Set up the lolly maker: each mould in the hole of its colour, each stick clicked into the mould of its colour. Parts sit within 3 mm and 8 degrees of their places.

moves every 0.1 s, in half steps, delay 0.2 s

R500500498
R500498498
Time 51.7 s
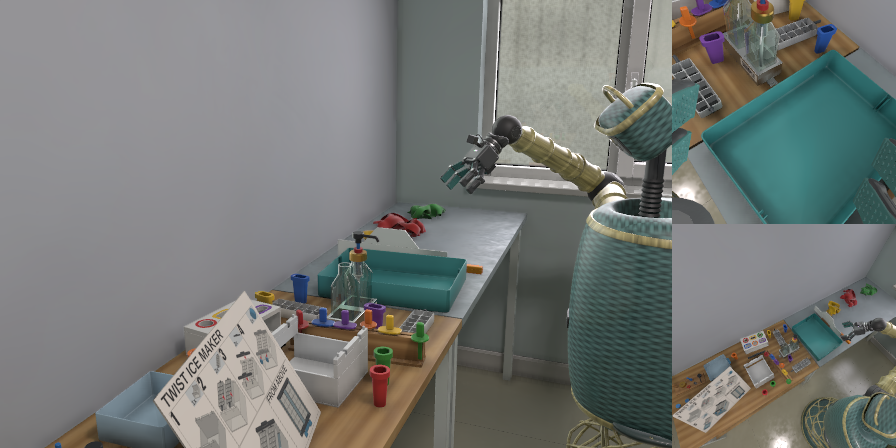C516 R585605722431566472472511595112e721623784

R500492498e500492500
R500482498e500484500
R500476498e500476500
R500470498e500470500
R500462498e500462500
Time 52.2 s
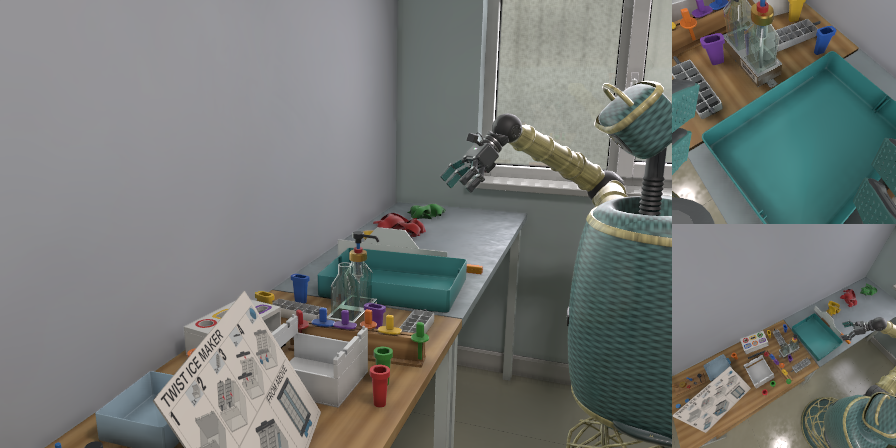C516 R585602722430566472472511595112e721620784

R500456498e500458500
R500450498e498454500
R500450498e498454500
R500456498e500456500
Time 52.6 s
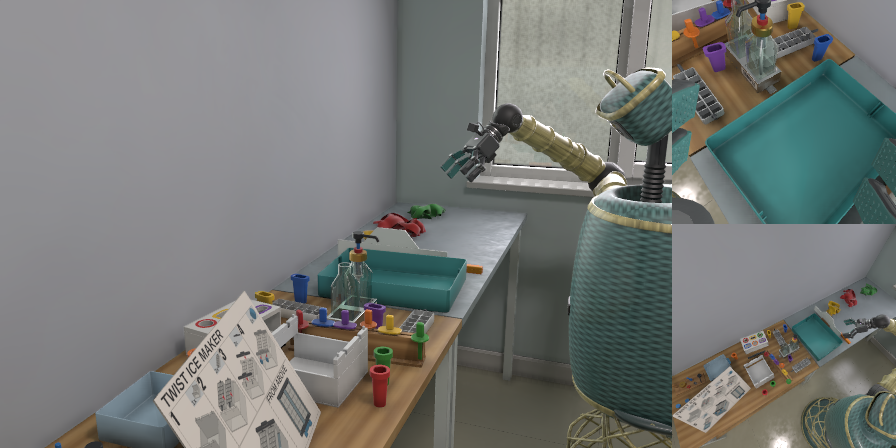C516 R585594722430566472472511595112e721611784

R500456500e500458500
R500458500e500460500
R500462498e500462500
R500460498e500460500
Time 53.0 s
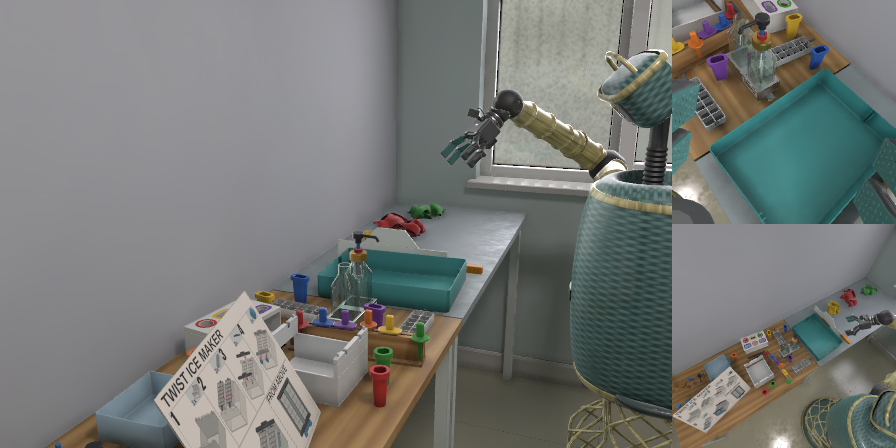C516 R585584722431566472472511595112e721602784

R500456498e500458500
R500462498e500460500
R500462498e500460500
R500456500e500456500
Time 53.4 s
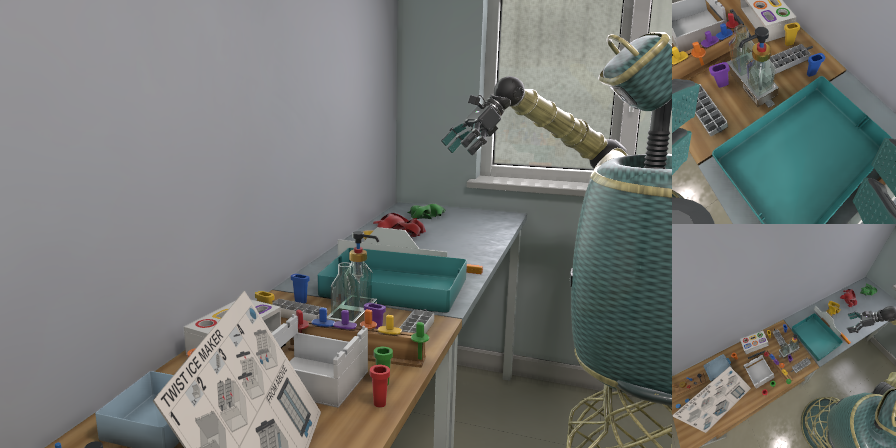C516 R585575722431566472472511595112e721593784

R500452498e500454500
R500454498e500454500
R500458498e500456500
R500456498e500456500
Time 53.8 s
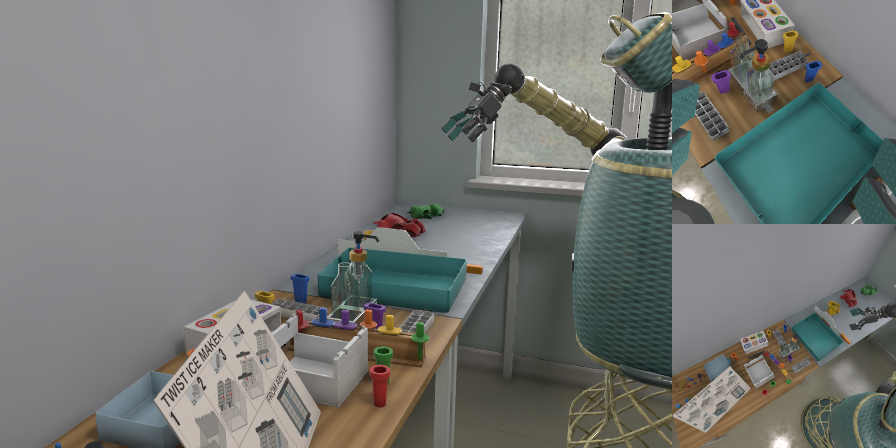C516 R585565722431566472472511595112e721583784

R500454498e498456500
R500454498e498456500
R500454498e500454500
R500454498e500454500
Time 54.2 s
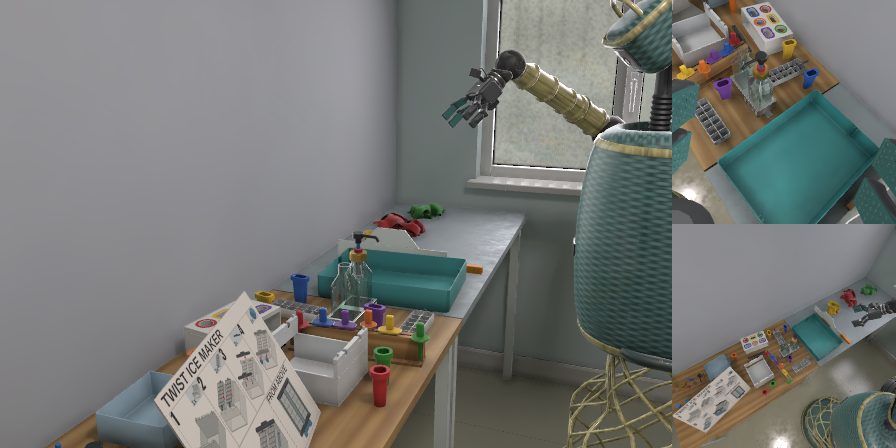C516 R585556722431566472472511595112e721574784

R500456498e500456500
R500456498e500454500
R500452498e500452500
R500452498e500454500
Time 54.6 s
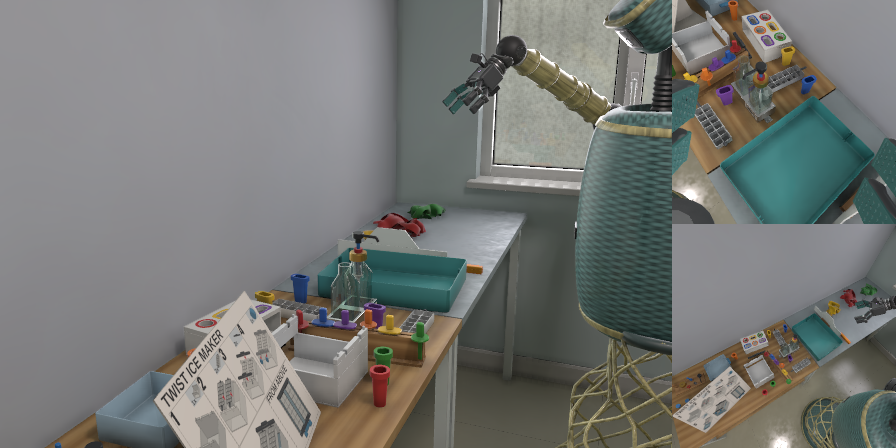C516 R585546722431566472472511595112e721564784

R500456498e500456500
R500456498e500456500
R500456498e500456500
R500456498e500456500
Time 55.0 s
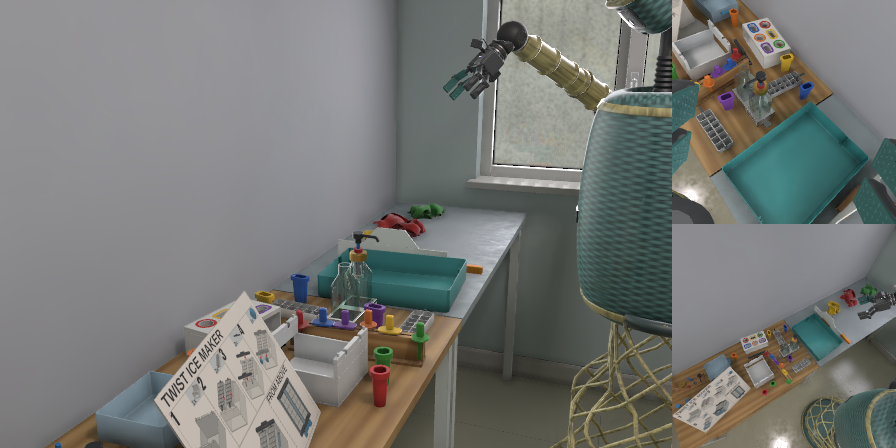C516 R585536722431566472472511595112e721554784

R500456498e500456500
R500462498e502458500
R500470498e502464500
R500476498e504474500
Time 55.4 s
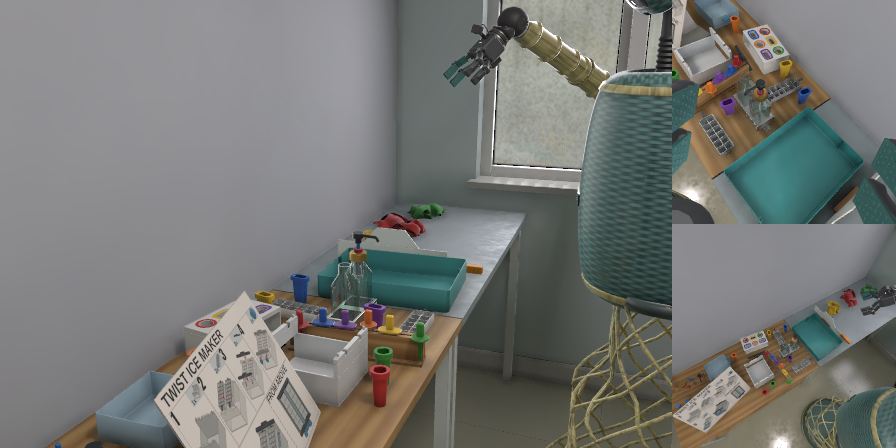C516 R585527722431566472472511595112e721545784

R498484500
hold
hold
hold
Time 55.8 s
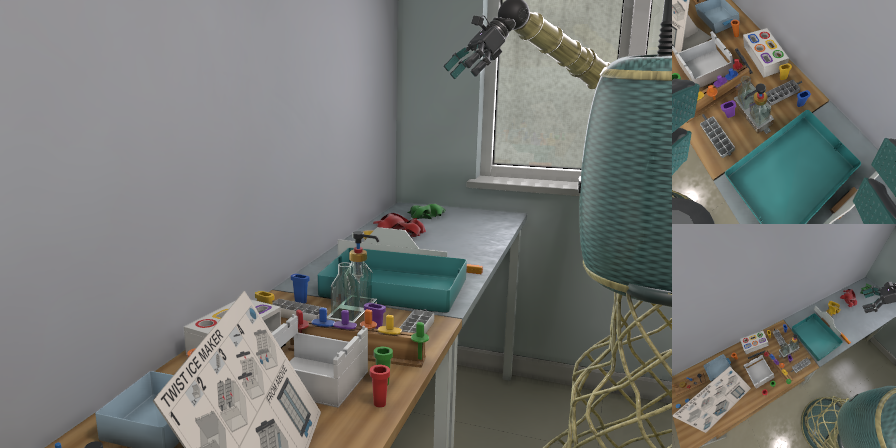C516 R585523722431566472472511595112e721541784

hold
B500500502
B500500511
B500500526
R496500496 B500500541
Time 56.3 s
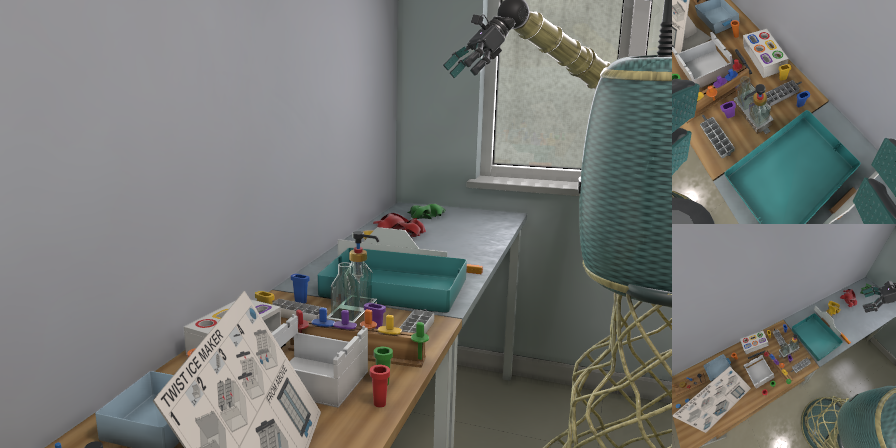C516 R585522722431566471471511595112e719541784

R493500495 B500500554
B500500563
R497498494 B500500569
B500500571
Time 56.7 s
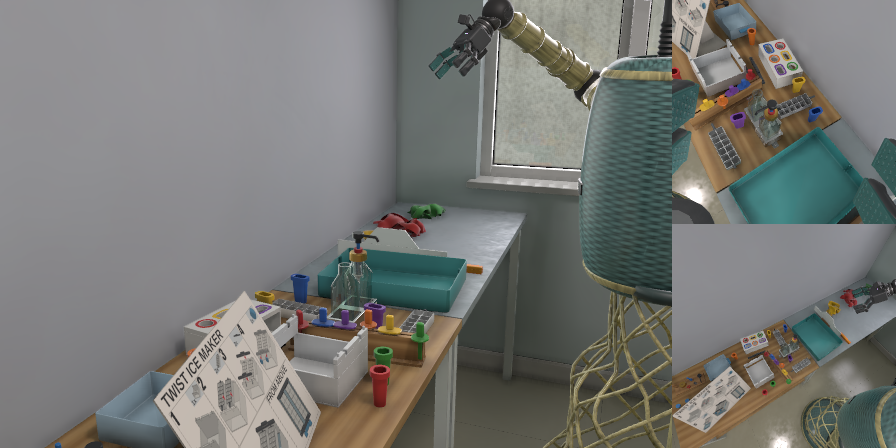C516 R569523707435566462459511590112e690541787

B500500570
B500500566
B500500558
R504498498 B500500546
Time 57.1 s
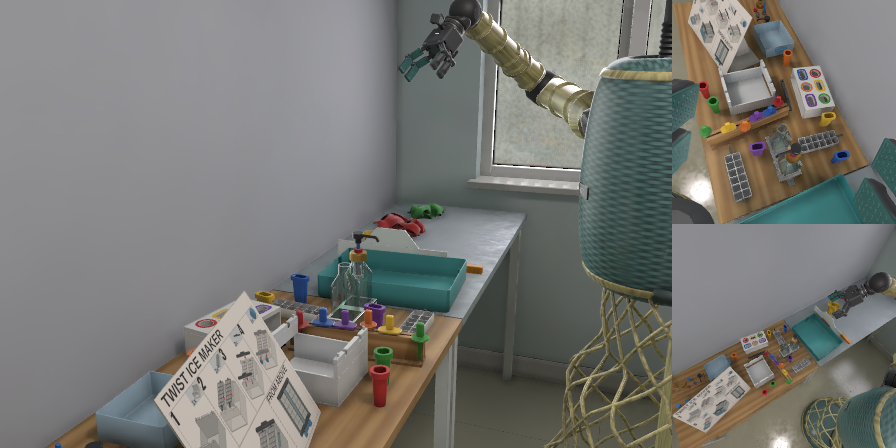C516 R549523680445566450441511580112e651540784

B500500532
R504498502 B500500517
R504498504
hold
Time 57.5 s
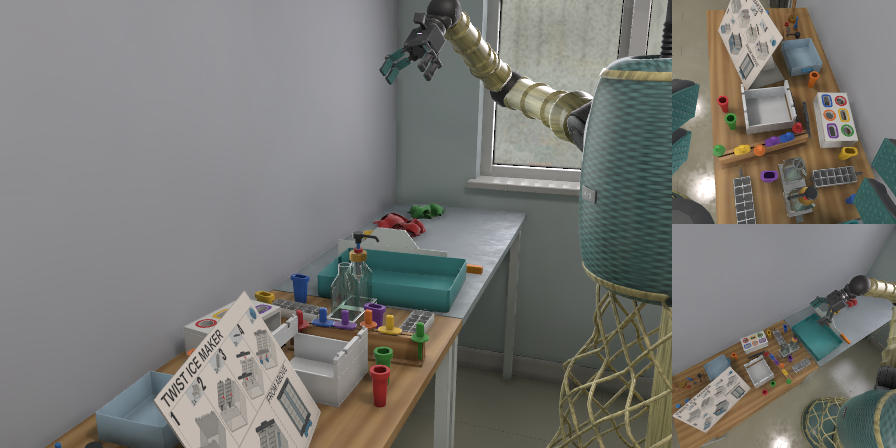C516 R540523662451566443431511572112e633540779

hold
hold
R499500494
R497504478
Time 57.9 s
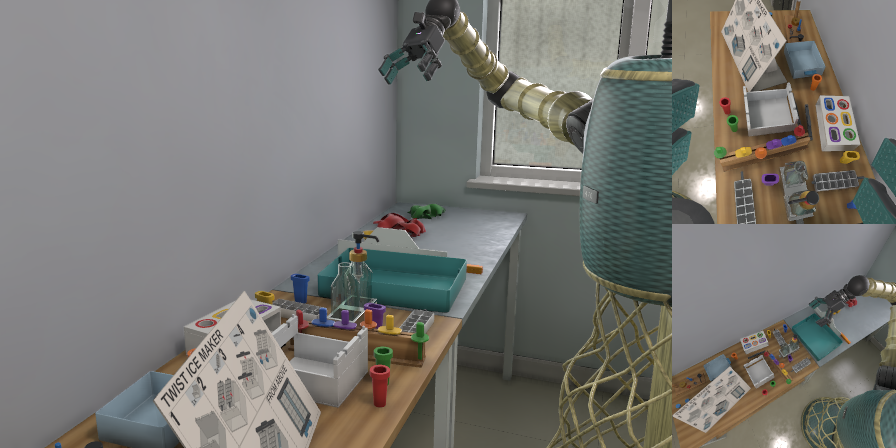C516 R541522662451566443431511572112e633541780

R495508458500502502500
R490512431500502504500
R487516409499502506460
R486520397499502506460
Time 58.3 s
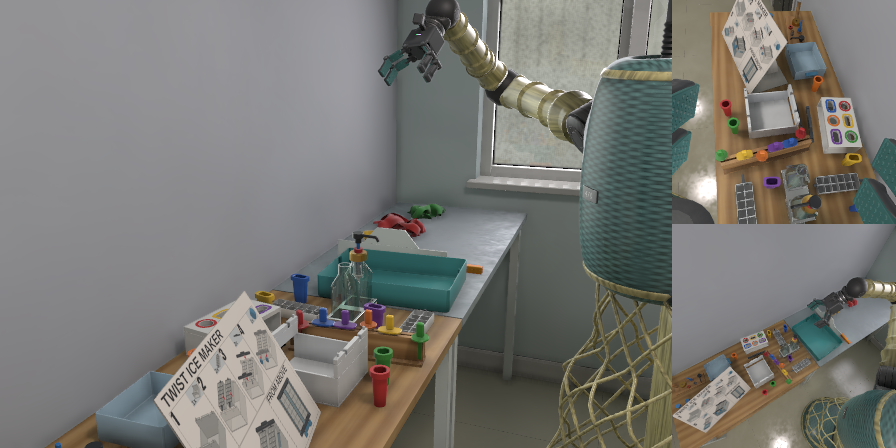C516 R540524657450566444432510572112e629535778

R486520395499504506460
R486520395499504506468
R486520395499502506500
R485520393499502506500
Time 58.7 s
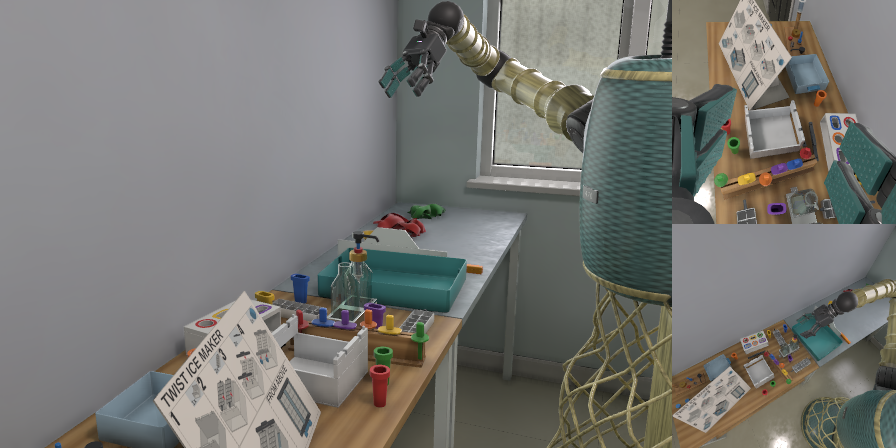C516 R536528635446564445433508574064e617517770

R485520393499502506500e428420432
R485524393499502506500e423428425
R484532397499502506500
R485546405499502506500
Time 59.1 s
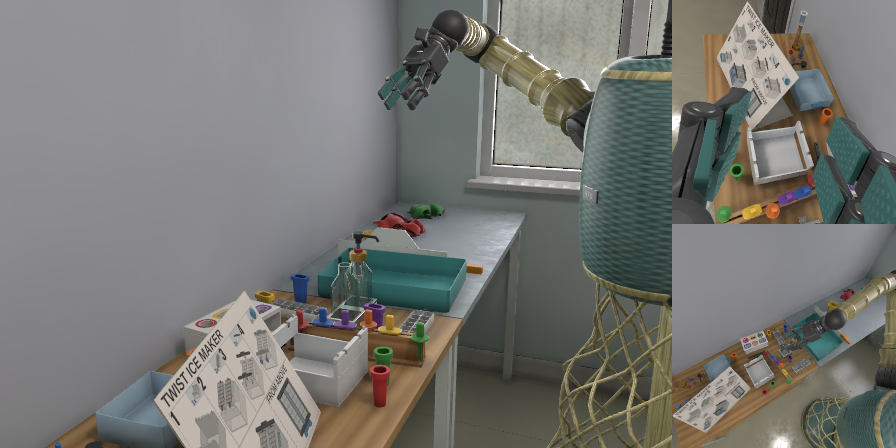C516 R533533612443561445434505575058e602499755

R488562415499502506500
R492576428499502506500
R491586441498502504500
R492596453498502502500e419534447
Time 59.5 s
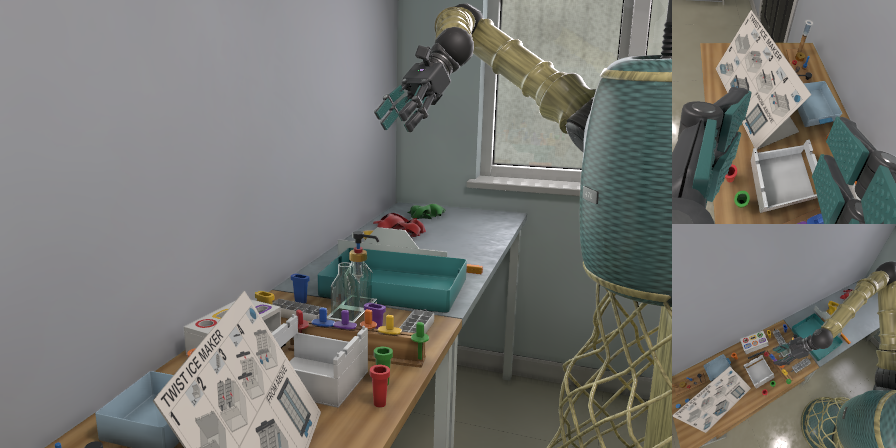C516 R530544592440559446435503576058e585491738

R493600461498502502500e420552455
R494602468
R497602474498500502500
R499604478
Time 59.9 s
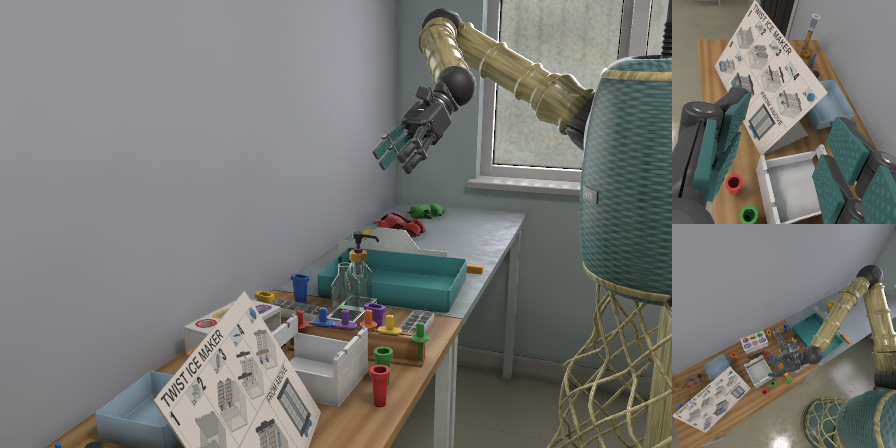C516 R529565582438557447436502577058e569500727

R500606480500500502500
R497606478500502502500
R497604476
R497604476
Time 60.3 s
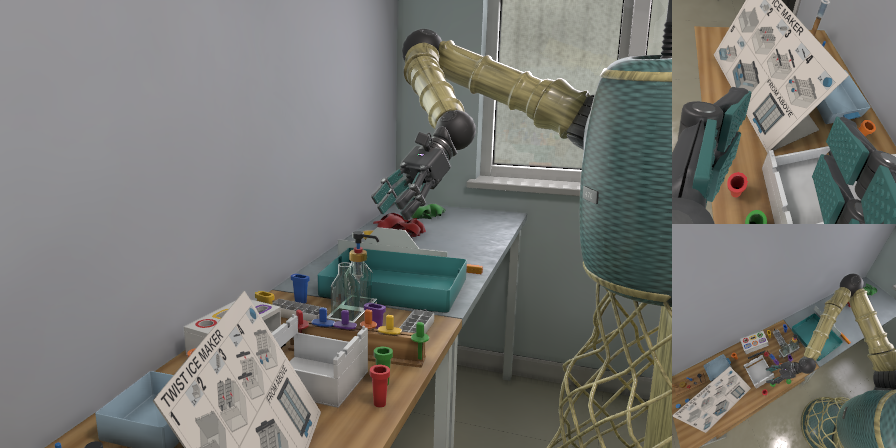C516 R528588577437556447436501577058e556515719

R497604478500500502500
R498604480
R497604478
R497604478498500502500
